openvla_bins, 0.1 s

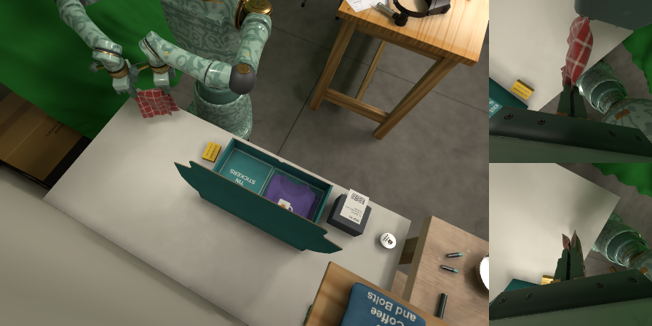R -417 -262 1051, 2 38 92, -12 -92 38, 3. L -295 -278 1058, -7 39 92, -12 -92 38, 3. Base. Camera 1864, 2 -39 -92

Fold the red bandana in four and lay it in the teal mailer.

129 125 128 128 131 137 12 128 129 126 128 131 137 12 128 128 128
